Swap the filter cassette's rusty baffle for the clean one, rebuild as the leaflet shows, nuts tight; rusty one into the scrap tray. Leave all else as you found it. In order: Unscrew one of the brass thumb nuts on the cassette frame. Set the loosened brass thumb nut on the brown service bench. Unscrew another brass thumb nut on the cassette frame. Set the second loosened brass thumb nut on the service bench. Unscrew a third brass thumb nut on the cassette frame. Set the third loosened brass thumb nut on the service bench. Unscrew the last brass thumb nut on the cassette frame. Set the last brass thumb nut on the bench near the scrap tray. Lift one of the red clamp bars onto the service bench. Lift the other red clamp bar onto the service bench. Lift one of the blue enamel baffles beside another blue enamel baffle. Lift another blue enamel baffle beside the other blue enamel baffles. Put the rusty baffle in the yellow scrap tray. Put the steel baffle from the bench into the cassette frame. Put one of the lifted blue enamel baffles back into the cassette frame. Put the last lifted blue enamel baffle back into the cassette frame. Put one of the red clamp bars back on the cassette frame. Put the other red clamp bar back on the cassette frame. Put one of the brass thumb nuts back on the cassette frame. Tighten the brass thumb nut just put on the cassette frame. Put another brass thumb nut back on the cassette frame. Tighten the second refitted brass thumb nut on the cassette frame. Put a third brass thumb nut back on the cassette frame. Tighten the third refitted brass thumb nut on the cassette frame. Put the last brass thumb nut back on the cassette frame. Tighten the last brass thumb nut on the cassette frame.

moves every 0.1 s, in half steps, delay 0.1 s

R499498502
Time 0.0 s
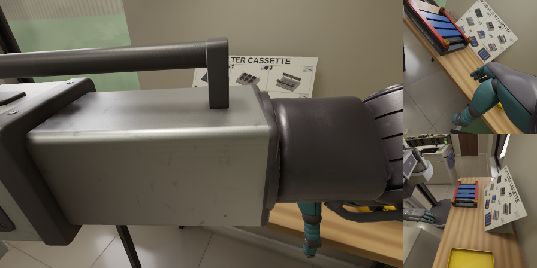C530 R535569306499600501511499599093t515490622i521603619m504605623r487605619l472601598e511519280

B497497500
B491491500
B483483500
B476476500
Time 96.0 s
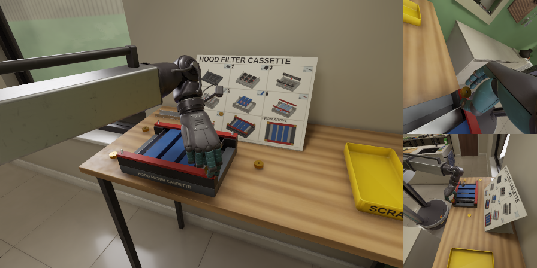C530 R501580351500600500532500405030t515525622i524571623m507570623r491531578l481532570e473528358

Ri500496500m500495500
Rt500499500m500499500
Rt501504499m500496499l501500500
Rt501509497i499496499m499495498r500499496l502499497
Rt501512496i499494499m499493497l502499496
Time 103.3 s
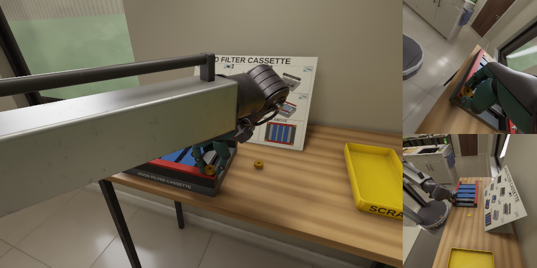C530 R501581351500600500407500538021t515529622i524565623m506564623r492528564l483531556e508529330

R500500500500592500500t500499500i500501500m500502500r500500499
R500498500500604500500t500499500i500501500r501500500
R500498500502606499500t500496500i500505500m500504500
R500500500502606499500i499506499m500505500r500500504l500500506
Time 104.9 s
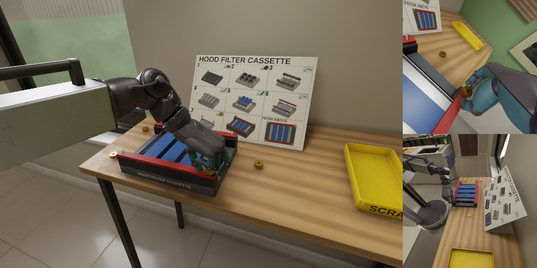C530 R501581351499600501594501466033t515523622i524572623m506572623r492531578l482532570e458529335

R499500504498606501500t500503500i500496500m500497500
R501500504498606501500t500505500i500494500m500495500
R501500502498586501500i500494500m500495500
R501498502498542501500t500504500i500494500m500495500
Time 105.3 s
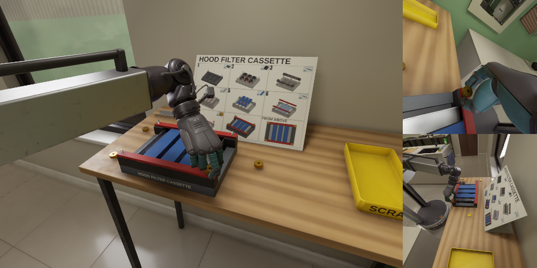C530 R501581351501600501542501409026t515527622i524567623m506568623r492531578l482532570e468529354

R501498502498512501500t500504500m500495500
Rt501502499i500497499m500499499
Rt501507498i499496499m500498499r500499497l501499499
R499500502498476501500t502511496i499494498m500496497r500499496l501499496
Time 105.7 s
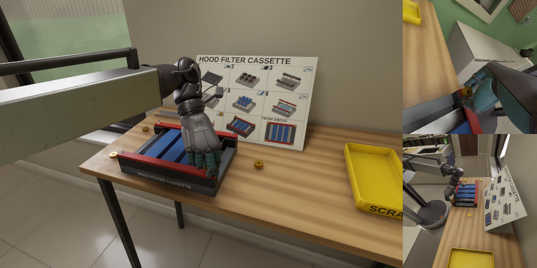C530 R501581351501600500532500405022t515528622i524565623m506565623r492531578l482532570e473529357

R498500501498430501500m500495498r500499496l502499496
R500498500500398500500t501511497i499491498m500494498r500499496l502499496
R500498500500386500500m500495499r500499496l502500496
R500498500499384498500r500499496l501499496
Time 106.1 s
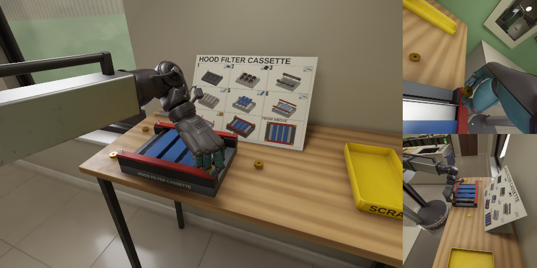C530 R501581351499600500578501437020t515530621i524565623m506564622r492530574l483531565e464529349

R500498500501384498500r500499496l501499496
R501498502502384499500i499492499r500499496l500499496
R500498500500388500500
R500500500501390498500r500499496
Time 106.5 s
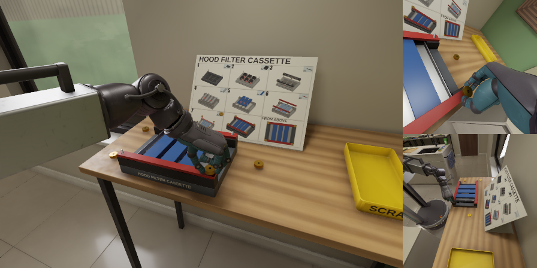C530 R501581351499600499598501521020t515529622i524565623m506564623r492529570l484530560e458529327

R502500499502392499500r500499496l500501498
R502500499502394499500
R502500501500390500500
R502500501501386502500r500501498
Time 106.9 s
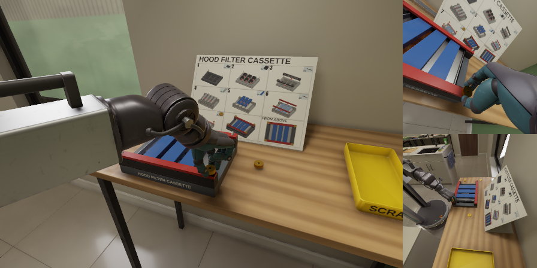C530 R502581351500600499560501580020t515530622i524565623m506564623r492528566l483531557e469529312

R501500502501384502500
R501500502501384502500
R501502502499384502500r500501497
R501502502499382502500
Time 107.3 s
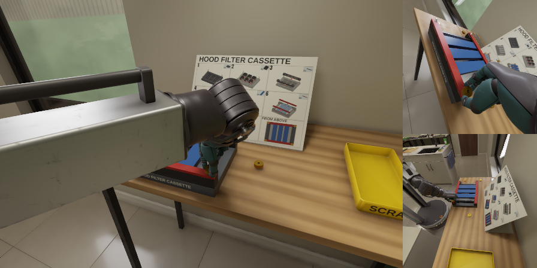C530 R502581351501600500466501594020t515529622i524564623m506564623r492529565l483531557e490529312

R501500502499382502500
R501500502497394503500t501508498i499495499m500497499r500500499
R501500502497438503500t500502500i500498500m500499500r500499500
R502500501499490502500t500499500i500501500m500501500r500500501
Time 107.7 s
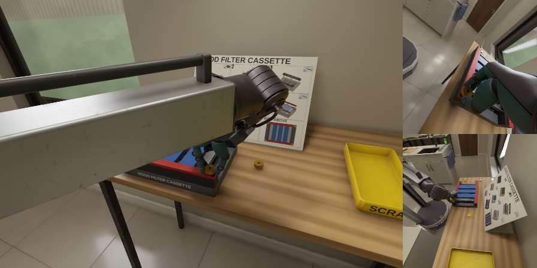C530 R502581351501600501409500541020t515529622i524565623m506564622r493529564l483531557e507529328

R502502499499544502500
R502502499498586501500t500499500i500501500m500501500
R500500500500602500500t500499500i500501500m500501500
R500498500502606499500t500497500i500503500m500503500r500500499
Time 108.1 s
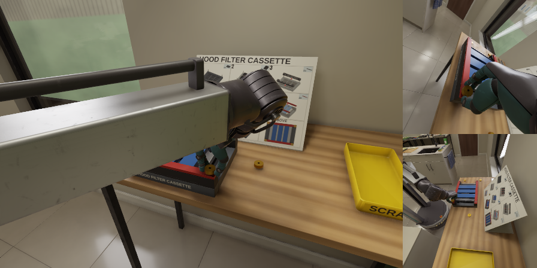C530 R502581351500600499432501573024t515528622i525567623m506567623r493529565l483531557e504529322

R500498500502606499500t500495500i499507499m500505499r499500503l500500504
R498498501502606499500t500497500i499506499m500505500r499501505l500499506
R498500501502606499500t500498500i499503499r499501505l499501507
R498500501501606498500i500500499l500500504
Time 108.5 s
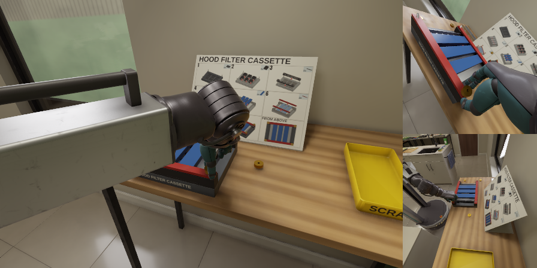C530 R502581351499600499496501600033t515524622i524572624m506571623r492529568l483531560e487529310

R498498501501604498500i500499500r500501503l500500503
R497498503501604498500r500501503l500501507
R497498505501604498500r500501503
R497498505501604498500r499501503
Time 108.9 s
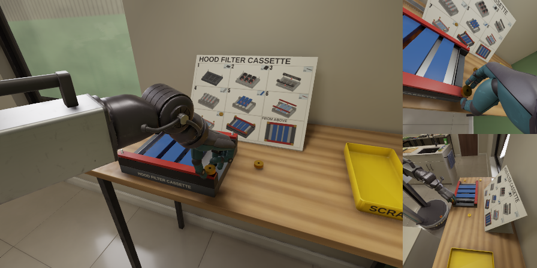C530 R502581351499600500576501565033t515524622i524572623m506572623r492531574l482531567e467529313

R497498505499606498500r499500502
R499500504499606498500r500500502
R501500504499606498500l501501501
R501500502500606500500r500500501
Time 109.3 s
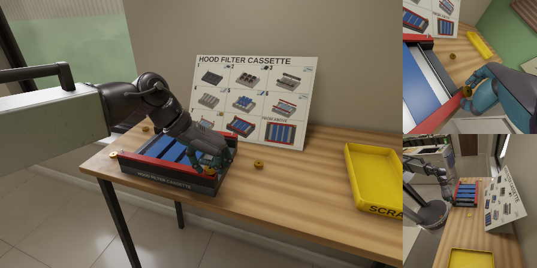C530 R501581351499600501600501491033t515524622i524572623m506572623r491531577l481532570e457529328

R499500502498604501500
R499500504498606501500t500502500i500496500m500498500
R501500504498606501500t500505500i500493500m500495500
R501500502498594501500m500495500
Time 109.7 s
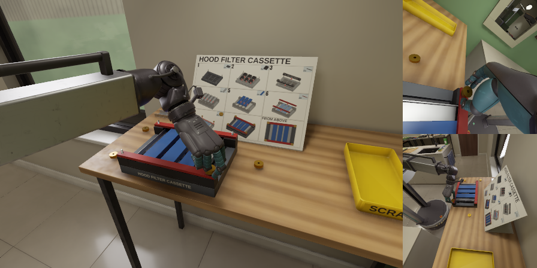C530 R501581351500600501570501429033t515524622i524571623m506572623r491531578l482532570e463529348

R501498502498558501500t500504500i500494499m500495500
Rt500504500m500495500
Rt501502499m500499499
Rt501507498i499496500m500498499r500499497l501500499
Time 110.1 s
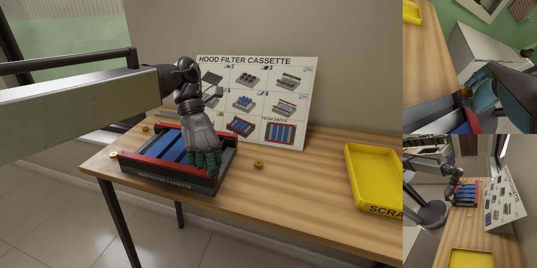C530 R501581351501600500532500405022t514528622i524565623m506565623r491531578l482532570e473529357

R499500502498490501500t502512496i499494499m500496498r500499496l501499496
R498500501498446501500i499493499r500499496l502499496
R500500500500404500500t502512496i499492498m500495498r500499496l502499496
R500500500500388500500t501511497r500499496l502500496
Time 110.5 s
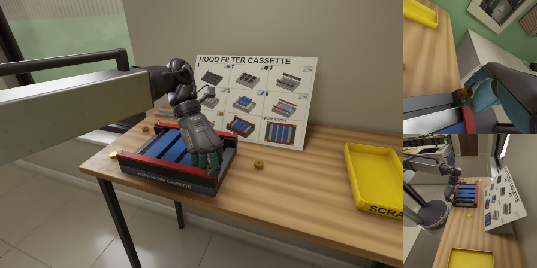C530 R501581351500600500557500418021t515529621i524565623m506565622r491530575l483531566e469529355

R500500500500384500500r500499496l501499496
R500498500499382498500r500499496l501499496
R500498500501384498500r500499496l501499496
R500500500502388499500
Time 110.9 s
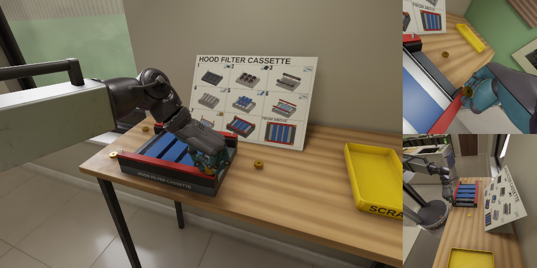C530 R501581351499600499598501482020t515529622i524564623m507564622r492529571l483530562e458529334

R500500500502388499500r500499496
R502500499502392499500
R502500499500394500500i498491498r500500496l500501499
R502500499500392500500
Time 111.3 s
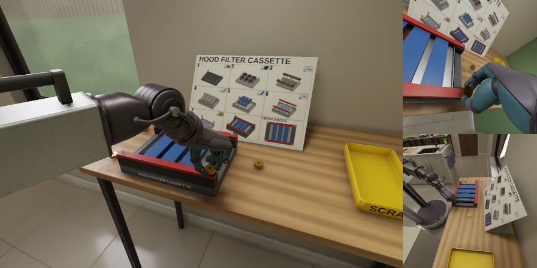C530 R501581351499600499572501570020t516530622i524565623m507564622r492528568l484530559e464529315

R502500499501388502500
R502500501501384502500r500500497l500501499
R501502502501382502500
R501502502501382502500
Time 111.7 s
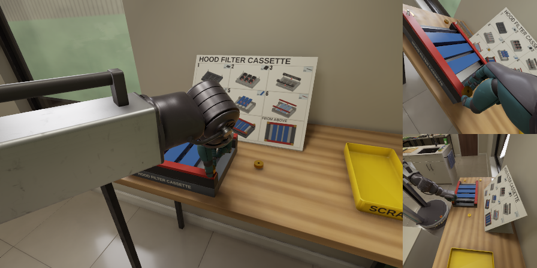C530 R501581351501600499494501600020t516530622i524565623m507565622r492528565l483531557e483528310

R501500502499384502500
R501500502499384502500
R501502502499386502500t499509497i499492498m500497499
R501500502497422503500t500504499i500497500m500499500
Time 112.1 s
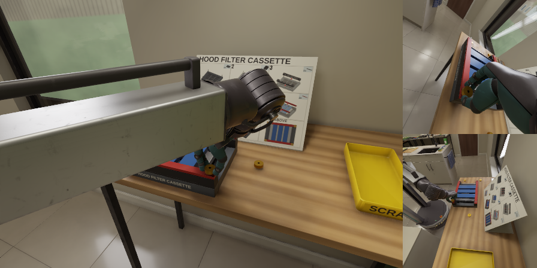C530 R501581351501600501419501558020t516530622i524565623m507565622r492528565l483531556e503528322

R501500502497472503500t501500500i500501500m500501500r500500501
R501502502499530502500t500499500r500500501
R501502502501578502500i500501500m500501500r500500499
R500500500500600500500t500499500m500501500r500500499
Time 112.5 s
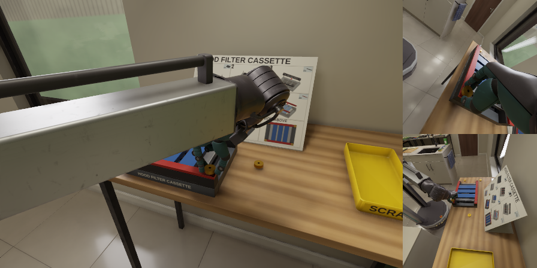C530 R502581351500600500416500554023t515528622i524566623m507566622r492528565l483531556e507529328

R500498500500604500500t500498500i500502500m500502500
R500498500502606499500t500496500i499505499m500504500
R500498500502606499500
R498498501502606499500m500502500r500500503l500500502
